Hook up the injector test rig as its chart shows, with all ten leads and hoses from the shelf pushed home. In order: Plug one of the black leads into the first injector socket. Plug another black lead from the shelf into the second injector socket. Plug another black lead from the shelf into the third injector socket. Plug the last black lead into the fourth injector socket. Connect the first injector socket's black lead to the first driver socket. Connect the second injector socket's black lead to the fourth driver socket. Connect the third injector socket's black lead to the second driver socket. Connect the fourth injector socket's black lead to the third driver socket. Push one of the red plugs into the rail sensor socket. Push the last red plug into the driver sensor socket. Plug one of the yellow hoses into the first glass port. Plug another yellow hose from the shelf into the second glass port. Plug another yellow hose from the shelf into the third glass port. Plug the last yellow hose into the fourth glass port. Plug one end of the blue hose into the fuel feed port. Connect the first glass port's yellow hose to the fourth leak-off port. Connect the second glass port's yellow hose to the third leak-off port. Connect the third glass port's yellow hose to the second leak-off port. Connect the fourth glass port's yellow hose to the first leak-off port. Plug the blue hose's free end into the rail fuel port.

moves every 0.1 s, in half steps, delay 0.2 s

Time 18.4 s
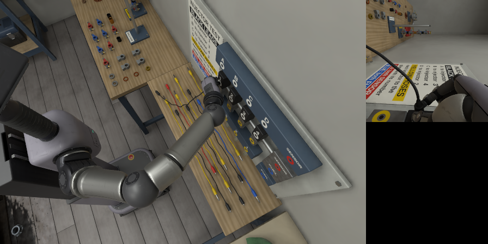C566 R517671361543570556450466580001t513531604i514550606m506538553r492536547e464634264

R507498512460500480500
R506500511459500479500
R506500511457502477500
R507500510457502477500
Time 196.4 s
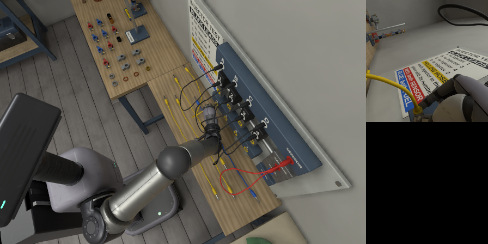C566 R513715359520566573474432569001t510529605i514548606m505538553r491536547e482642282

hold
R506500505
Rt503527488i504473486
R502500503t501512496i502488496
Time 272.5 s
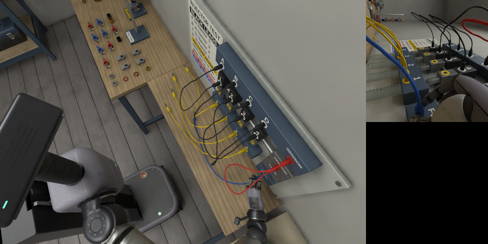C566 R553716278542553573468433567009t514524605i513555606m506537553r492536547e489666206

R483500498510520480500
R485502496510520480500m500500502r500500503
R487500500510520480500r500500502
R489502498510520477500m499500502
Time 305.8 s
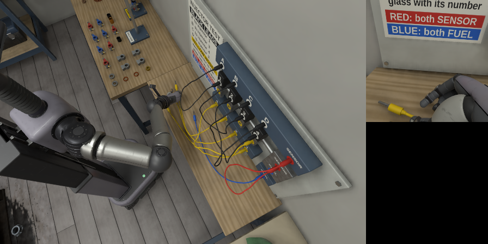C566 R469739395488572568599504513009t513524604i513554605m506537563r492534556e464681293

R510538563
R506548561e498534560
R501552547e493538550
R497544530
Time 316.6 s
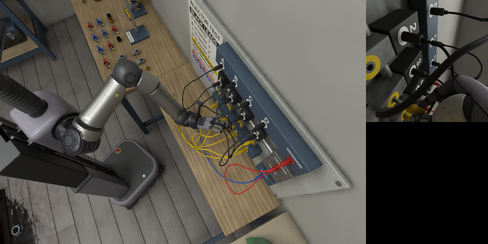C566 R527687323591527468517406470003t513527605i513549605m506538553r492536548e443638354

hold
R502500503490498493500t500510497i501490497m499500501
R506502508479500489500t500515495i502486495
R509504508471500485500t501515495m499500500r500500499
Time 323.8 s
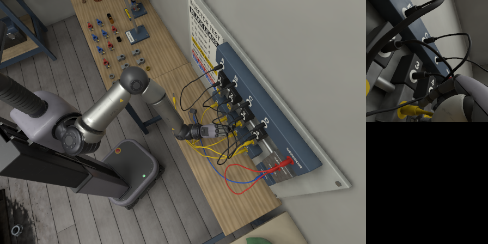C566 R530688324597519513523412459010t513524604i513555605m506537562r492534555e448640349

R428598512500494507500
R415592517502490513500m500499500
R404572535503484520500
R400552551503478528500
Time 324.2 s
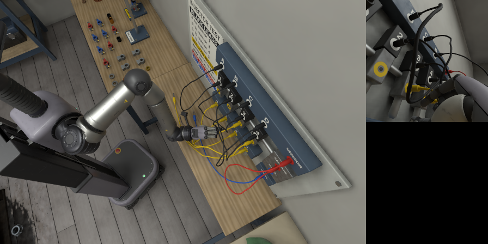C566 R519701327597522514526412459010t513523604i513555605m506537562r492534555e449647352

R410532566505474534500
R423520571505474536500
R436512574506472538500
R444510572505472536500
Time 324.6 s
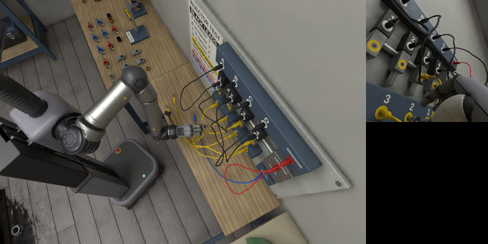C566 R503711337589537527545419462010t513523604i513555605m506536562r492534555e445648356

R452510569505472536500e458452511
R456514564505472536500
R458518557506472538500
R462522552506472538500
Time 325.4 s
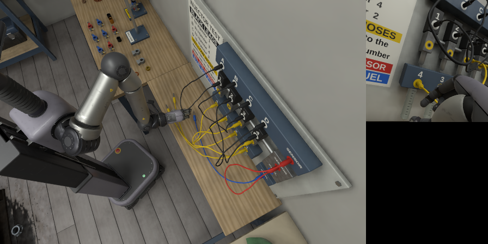C566 R486718359552566555585451479010t513523604i513555605m506536562r492534555e434633358

R472536536506472538500
R472536536506472538500
R471540537505472536500
R467542540505472536500
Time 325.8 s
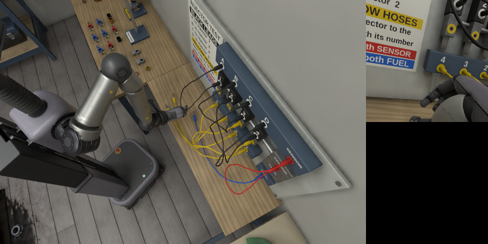C566 R480725366526573564596472493010t513523604i513555605m506536562r492534555e436631355

R464548542504474535500
R463550543503476533500
R466548538502482526500
R471538532502488516500
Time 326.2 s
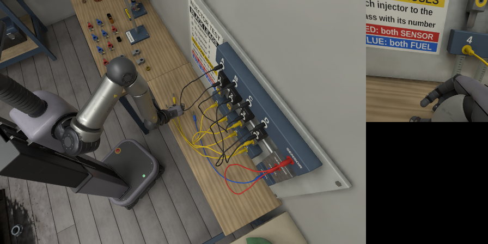C566 R474733373499573568599494508010t513523604i513555605m506536562r492534555e441632352

R482522519
hold
hold
hold
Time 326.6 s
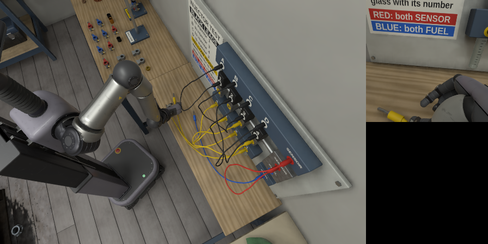C566 R469739378487572568599503515010t513523604i513555605m506536562r492534555e444636352

R496506508
R495514519e494516515
R493530538500502500500e491530527
R493542548
R492550546
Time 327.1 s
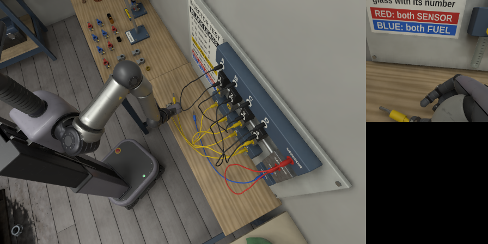C566 R469740379487572568599503515010t513523604i513555605m506536562r492534555e443637353

R494550535
R494540522
R495528514
hold
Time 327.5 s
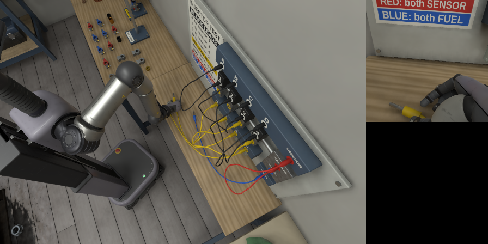C566 R468748387488572568599503514010t513523604i513555605m506536562r492534555e442645358

Rt500502499i500500501
Rt500513496i501490497m500500499r500500499
Rt502523492i503480492m500500497r500500497
Rt502525490i503476489
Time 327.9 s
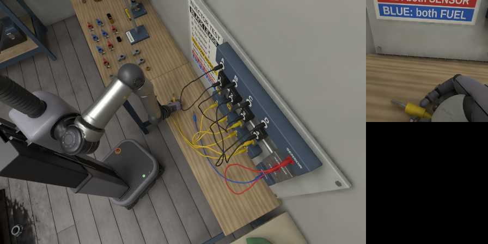C566 R468750388489571569599502514009t514524604i513554605m506536562r492534555e443648359

Rt501515495i502485494m500500497
R494508502t500511497i501488496m500500497r500500498
Rt500511496r500500498
R496500501m500500497r500500498
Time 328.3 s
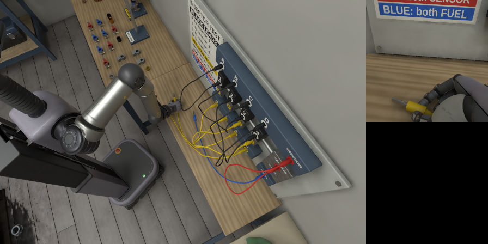C566 R468751388488572569599502514000t515531603i515551604m506536559r492534552e443648359

R496488501t500511496r500500498
R499470496499504498500m500500497r500500498
R506448485498510491500i501488496r500501498
R511436472495518481500t500506499i500493498m500501498r500501498e465448507
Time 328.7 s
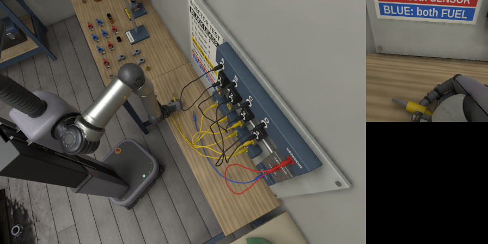C566 R468750388488572569599503514001t514530603i514551604m506536556r492534550e443647359

R514432462493524475500t500502500i500497499e452452513
R516436458491530469500r500501499e449460519
R517440457490532467500t501505499i501495499e451468518
R517444457492532466500t501507497i501494498e466474508
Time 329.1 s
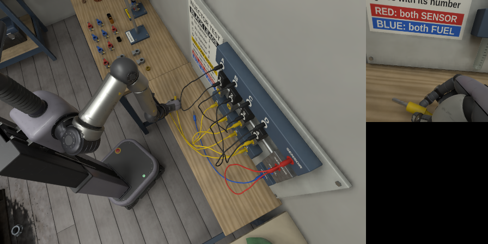C566 R470741384500574568600495506003t513529604i513551604m506537553r492535548e438639359

R517448457490530467500t501508497i501492498e482478499
R516452455489530466500t501509497i501490497e486484501
R516454455489530466500t500504499i500495499e487490502
R516456455489530466500t500502499i500497499e498494497
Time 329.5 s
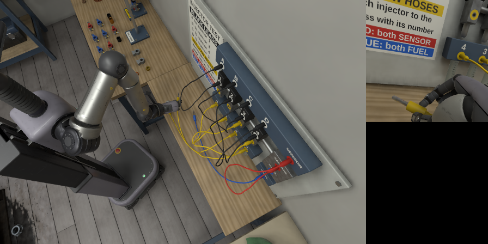C566 R474731377527574561596475488002t513529603i514551605m506537553r492536547e431634361

R516458455487530467500e500498497
R518460454486530465500t500505499i501495499m500500501e498504504
R518462454486530465500r500500501
R519464455485530466500e504512505
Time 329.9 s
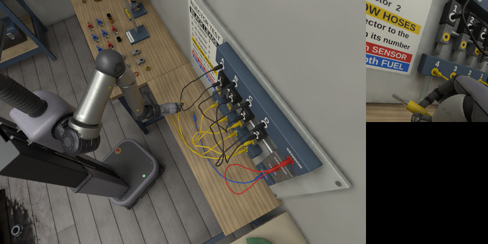C566 R478723368552570549585455474003t513528603i513551605m506537553r492536547e430632361

R521466454486530468500e519512495
R524468449484530469500i501494498e522514493
R527472447483530471500e517520499
R529474445481532472500
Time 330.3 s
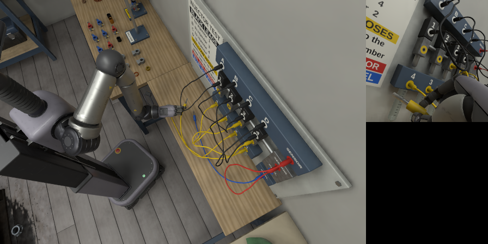C566 R482717360572561532569437465003t513529604i513551605m506537554r492536548e430634361

R530478447479532473500
R535482443481534475500
R539484443479534476500e512534509
R545488443479536479500e515536506
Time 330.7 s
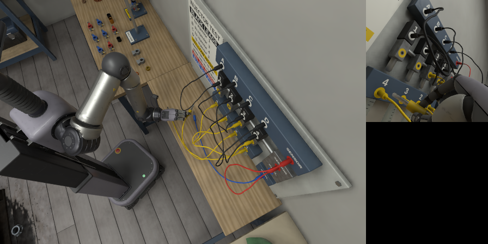C566 R488712349586550510550422461003t513529604i514551605m506537554r492536548e433637361

R550490447477536480500
R561494461480534480500
R574496479481532482500
R581496501485528486500
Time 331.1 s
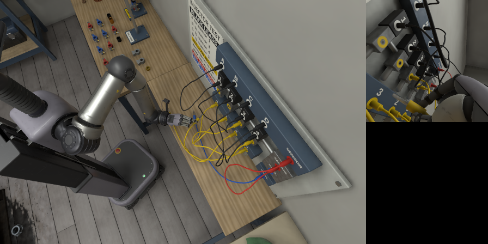C566 R496709339592538486531412464003t513529604i514551605m506537554r492536548e436643362

R579490518490520493500
R563472523495512496500t500507498
R538446517t500509498i501492498r500500499
R516420511t500510497i501491497m500501499
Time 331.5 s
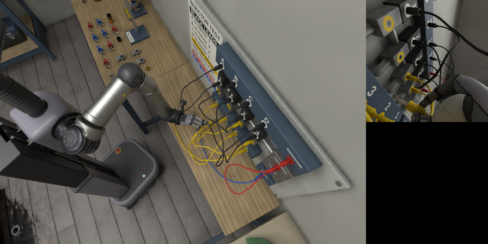C566 R510709337590527467517407469003t513529604i514551605m506537554r492536548e441650361

R501406504t500505499i501494499
R495410504
R494426502m500500501
R496452501t500506498i501493498r500500501
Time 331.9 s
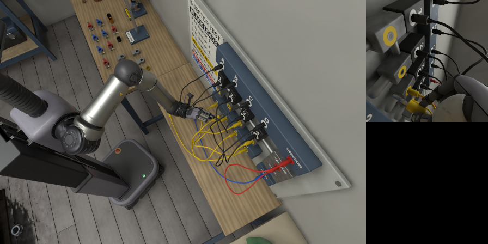C566 R515697339590527464515406469002t513529604i513551605m506538553r492536547e440642359

R497474500
hold
hold
hold
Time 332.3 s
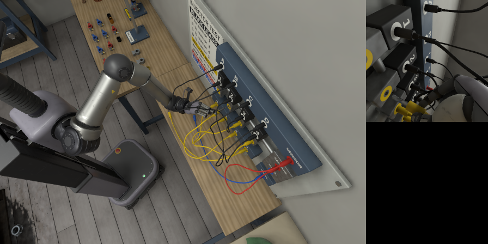C566 R515688339590527465516406469003t513529604i514551605m506538554r492536548e436634357

hold
hold
hold
hold
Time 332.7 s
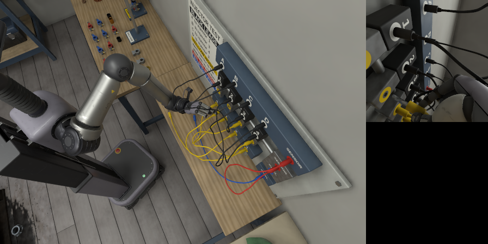C566 R515687339590527465515406469003t513529604i514551605m506538554r492536548e436634357

hold
hold
hold
hold
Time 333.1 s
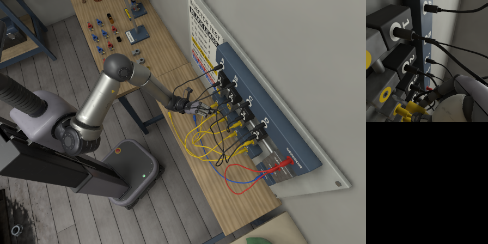C566 R515688339590527465515406469003t513529604i514551605m506538554r492536548e436634357

R500496503498502501500
R502496503498506504500
R506496508496510505500
R509496508496512508500
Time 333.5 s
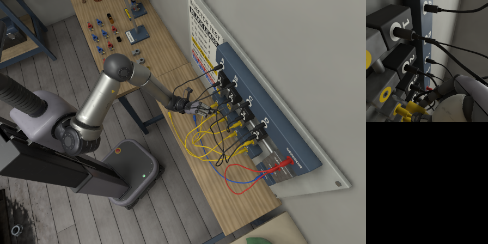C566 R515688339590527464516406469003t513529604i514551605m506538554r492536548e436634357

R512496509
R513496508
R509498506
R505498504
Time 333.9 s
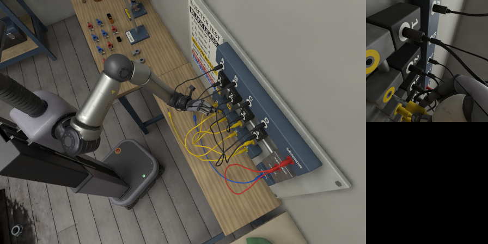C566 R517687340586529458517406470003t513529604i514551605m506538554r492536548e437634357

hold
hold
hold
R501502504488500494500t500509498i501491497
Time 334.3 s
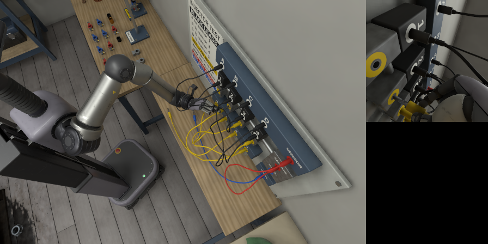C566 R518687341586530458518406470003t513529604i514551605m506538554r492536548e437634357

R504504509479500489500t500513496i501487495
R506506511471500485500m500500499r500500499
R506504508471500485500i502487495
R504504505468500484500
R505502504468500484500
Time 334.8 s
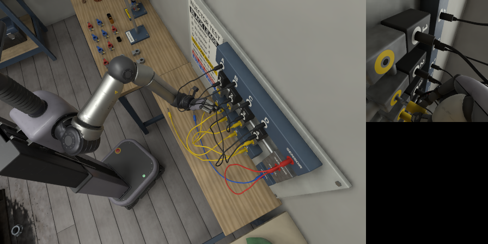C566 R519688342587521456513403479002t513529604i513550605m506538554r492536548e438639359

R505504504468500484500
R508504504475500487500t501515495i502486495
R508500504493498498500t502517493i503483493
R509496506516498508500t503520492i504480492
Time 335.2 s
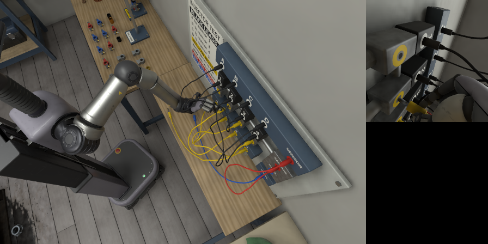C566 R520688342588504453503400498002t512529604i513550605m506538553r492536547e440648361

R509494506533500517500t503523490i504478490
R509494506541500521500t504525489i505475488
R511496504543500523500t505527487i506473486
R510496503543500523500
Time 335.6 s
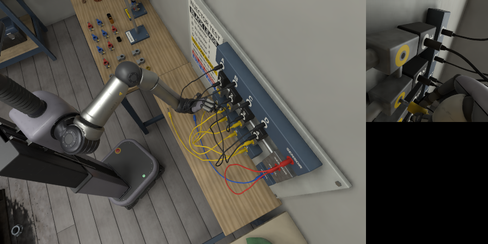C566 R521688342588507453505400495001t512530604i513550605m506538553r492536547e440647361

R510496503543500523500
R510496503541498521500t504527487i506472486
R510498503529498515500
hold
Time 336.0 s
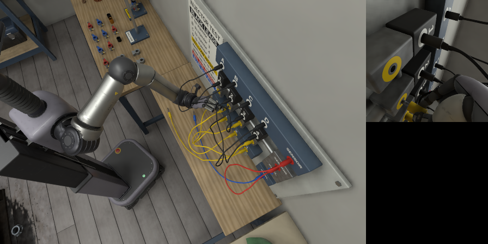C566 R522687343586529457517406471001t512531604i513550605m506538553r492536547e439637357

hold
hold
hold
hold
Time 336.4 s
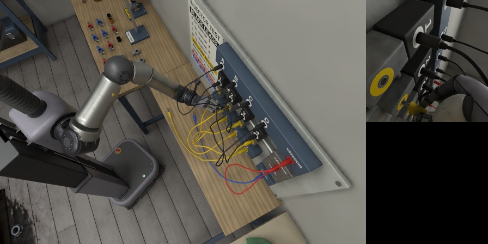C566 R522687343584539462523411459001t511531604i513550605m506538553r492536547e439632353

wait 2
R501502502
R498500501501500502500t504521491i504478490m500500501r500500501
Rt502507497i501491496m500499505r500499504
R498500501502498499500t501495500i500503500m499500506r500500506
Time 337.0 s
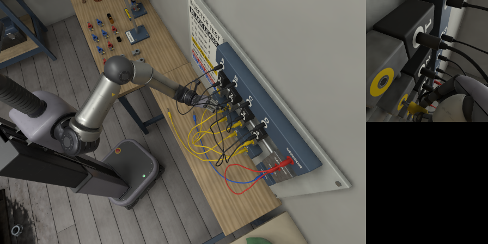C566 R522687343584539462523412459001t511531604i513550605m506538553r492536547e439632353

R496500498505490496500t500493500i499504500m500499504r500498506
R491500494507482492500t501493501i500504501m500500502r500499505
R487500490507476490500t501496501i500503500m500500502e489496506
R484498489508474487500t500499500
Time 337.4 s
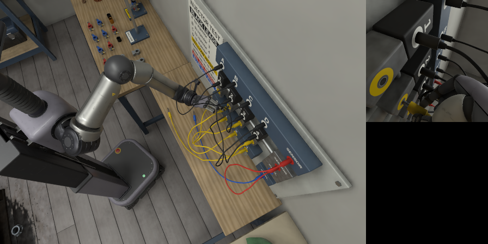C566 R522687343585539464523412459005t512527604i513553605m505537558r492535553e439631353

R484498489508472487500t500501500i500500499m500500502
R486498491508472487500i500499500m500500502
R487498490508472487500
R487498490508472487500
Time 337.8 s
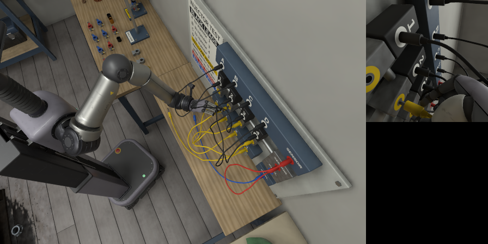C566 R520687342592534479523412459010t513523604i513555605m505537560r492534556e437631354

R488500491508472487500m500500501
R490500490508472487500
R491500492508474487500
R492500493506474488500
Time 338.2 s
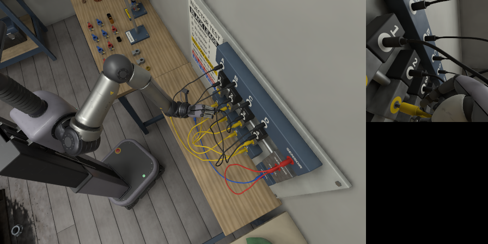C566 R519687341596527496523412459009t513524605i513554605m505537562r492534556e438632354

R495498496504482492500
R496500498
hold
hold
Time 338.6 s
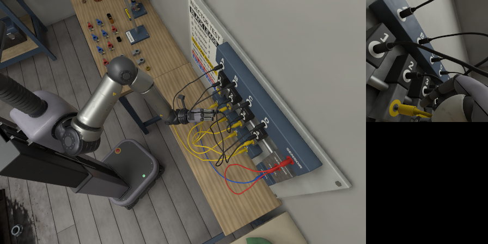C566 R518687340597521512524412459009t513524605i513554605m506537562r492534556e440634354

hold
Rt500505500i500495500
hold
Rt500505500i500495500
Rt500502499
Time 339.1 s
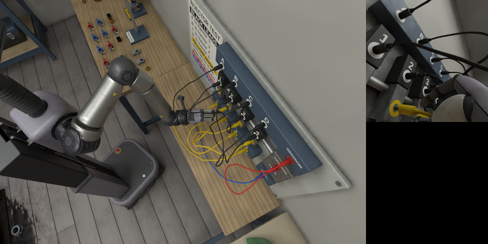C566 R518687340597520513524412459008t513525605i513554605m506537562r492534556e440635354

Rt501513495i502487495m500500499r500500499
Rt500502499i501497499m500499500r500499500
Rt501513496i502487495m500500499r500500498
Rt503525488i505476486m500500497r500500497
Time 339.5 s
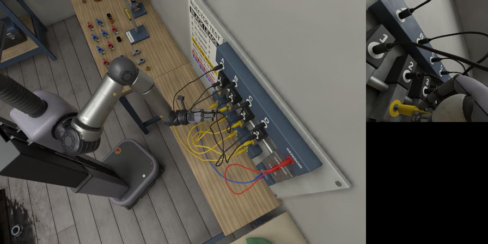C566 R518687340597520513524412459000t513531604i514547605m506537562r492534555e440635354

Rt505533480i508468478m500500497
Rt504531482i507469480m500500497r500500498
Rt504527485i506472483m500500497r500500498
Rt503525487i505474485r500500498
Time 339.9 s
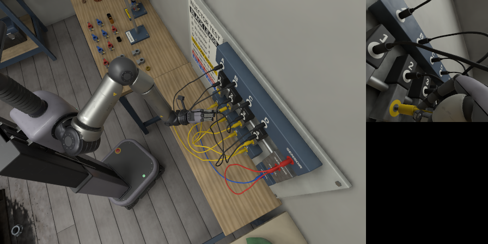C566 R518687340597520513524412459000t513533603i514546605m506537559r492534553e440635354

R501498502t503522490i505477488m500500497r500500498
R509498506t502518493i504480491r500500498
R518498511t501515495i503483493m500500498r500500498
R526498518t501512496i502486495m500500498r500501498
R533500520t501509497i502488496m500500498r500501498
